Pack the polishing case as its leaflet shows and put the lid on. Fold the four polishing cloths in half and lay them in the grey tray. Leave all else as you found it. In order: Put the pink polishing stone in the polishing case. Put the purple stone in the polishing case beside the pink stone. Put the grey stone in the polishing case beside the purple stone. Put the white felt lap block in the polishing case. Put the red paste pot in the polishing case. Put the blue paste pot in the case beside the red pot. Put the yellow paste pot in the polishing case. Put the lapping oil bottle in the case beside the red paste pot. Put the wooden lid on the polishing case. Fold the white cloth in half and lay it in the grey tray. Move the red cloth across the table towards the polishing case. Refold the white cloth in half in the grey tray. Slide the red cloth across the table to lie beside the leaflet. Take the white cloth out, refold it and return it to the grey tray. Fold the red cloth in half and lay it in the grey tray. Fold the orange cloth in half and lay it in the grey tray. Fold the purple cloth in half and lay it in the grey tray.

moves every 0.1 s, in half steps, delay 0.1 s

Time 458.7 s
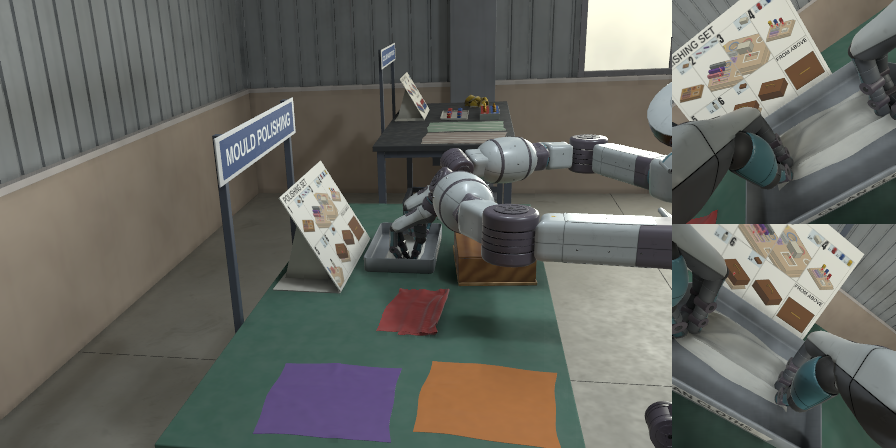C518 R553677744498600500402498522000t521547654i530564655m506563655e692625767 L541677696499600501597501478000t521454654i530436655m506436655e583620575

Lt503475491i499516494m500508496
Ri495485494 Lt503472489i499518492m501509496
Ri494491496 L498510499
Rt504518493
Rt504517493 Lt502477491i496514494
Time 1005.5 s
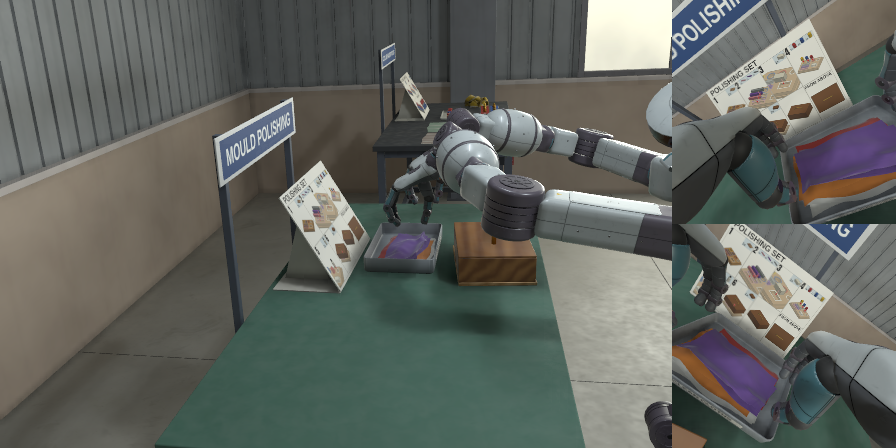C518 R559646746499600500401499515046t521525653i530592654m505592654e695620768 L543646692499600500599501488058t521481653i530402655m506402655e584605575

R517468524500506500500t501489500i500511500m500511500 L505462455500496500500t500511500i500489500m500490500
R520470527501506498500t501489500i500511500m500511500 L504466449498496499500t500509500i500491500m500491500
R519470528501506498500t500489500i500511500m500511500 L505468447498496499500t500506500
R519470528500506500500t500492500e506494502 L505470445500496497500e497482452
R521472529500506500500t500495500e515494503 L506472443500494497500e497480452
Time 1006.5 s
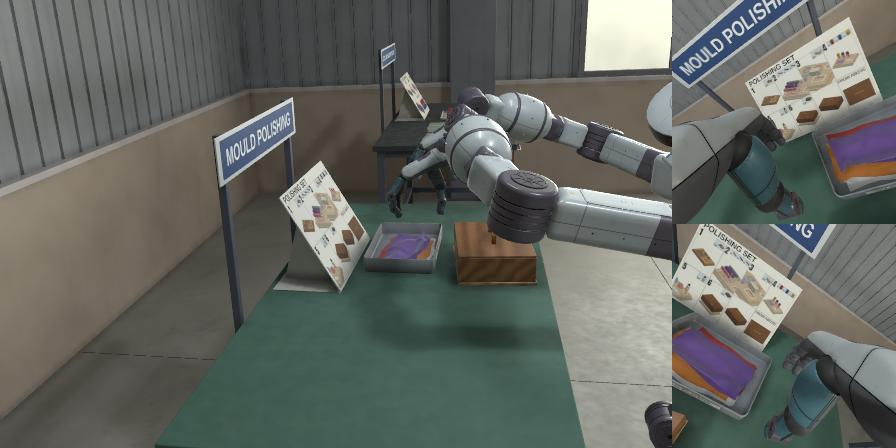C518 R569632760499600500403499525090t521503653i530613654m505613654e702617769 L546631666499600501600502495090t521497653i530387655m506387655e582598551

R526484536500506500500 L509488438498494499500
R526486536500508500500 L509488438
R526488533500508500500 L509488438498496499500
R525488534500506500500 L505490440498494499500
R523490530500504500500 L506490446e508490454
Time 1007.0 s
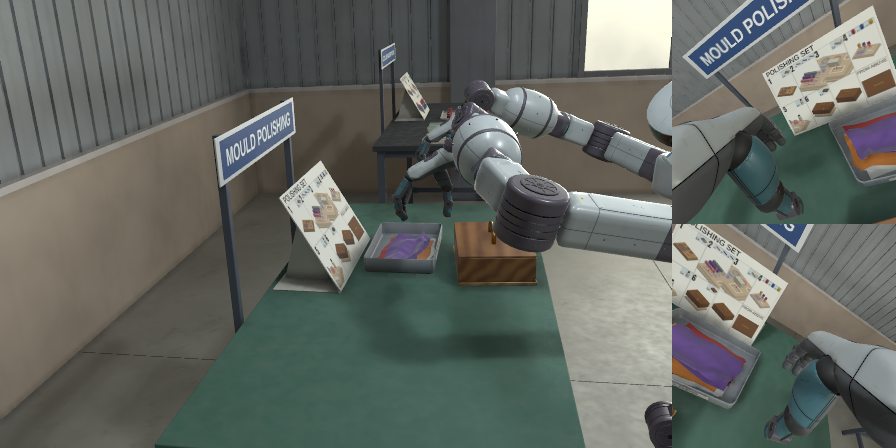C518 R576629769499600500405499530090t521503653i530613654m505613654e708617770 L548628651498600500600502500090t521497653i530387655m506387655e583597537

R520490527500504500500 L507492451498496499500
R518492523500506500500 L507492459
R515492520 L505494465501496498500
R510494517 L504496473
R508496513501502498500 L501498481498498499500
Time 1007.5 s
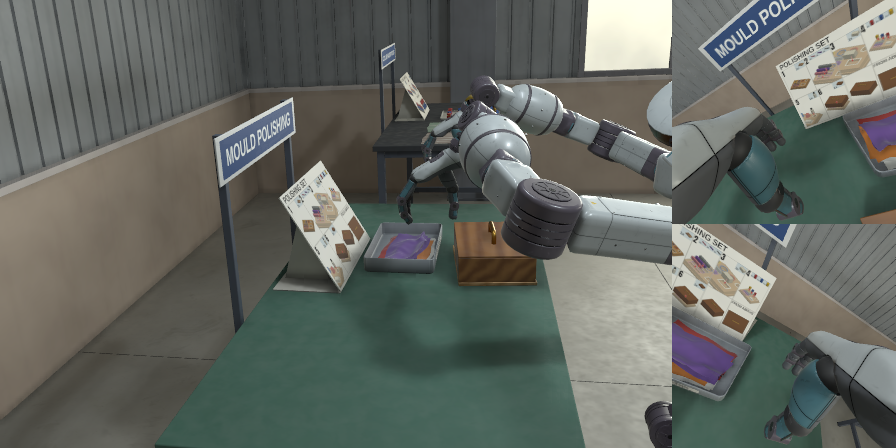C518 R581626776499600500406499534090t521503653i530613654m505613654e712617770 L550626639499600500600501503090t521497653i530387655m506387655e584596527

L501498488
R502500504
hold
L500500500
hold
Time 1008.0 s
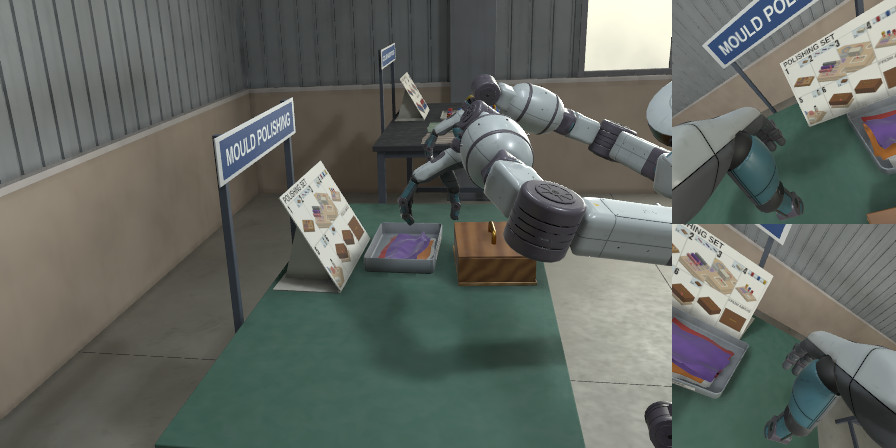C518 R582626778499600500406499535090t521503653i530613654m505613654e712617770 L550626636499600500600501504090t521497653i530387655m506387655e584596524

hold
hold
hold
hold
hold
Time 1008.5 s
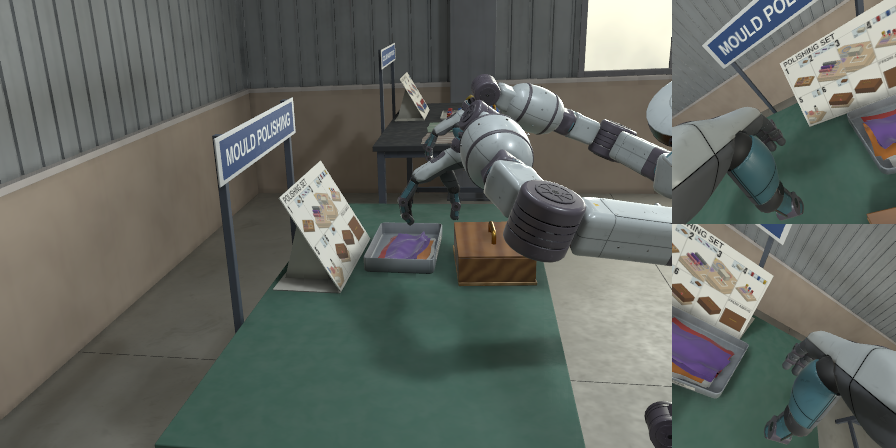C518 R582626777500600500406499535090t521503653i530613654m505613654e712617770 L550626636499600500600501504090t521497653i530387655m506387655e584596524

hold
hold
hold
hold
hold
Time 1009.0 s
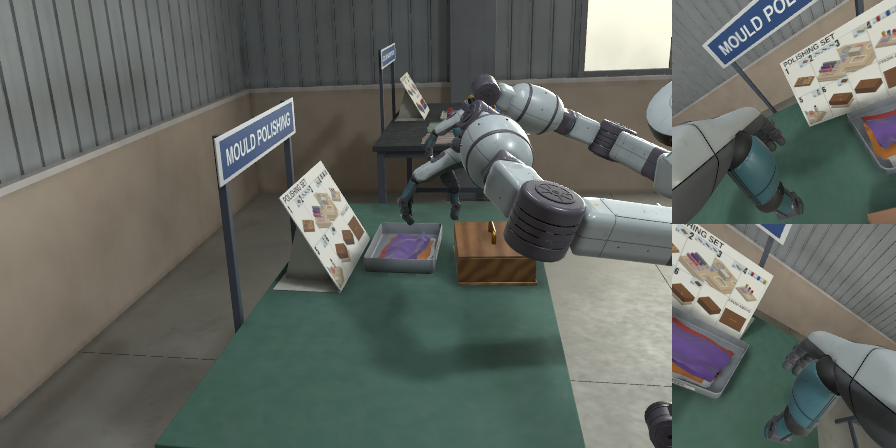C518 R582626777500600500406499535090t521503653i530613654m505613654e712617770 L550626636499600500600501504090t521497653i530387655m506387655e584596524

done
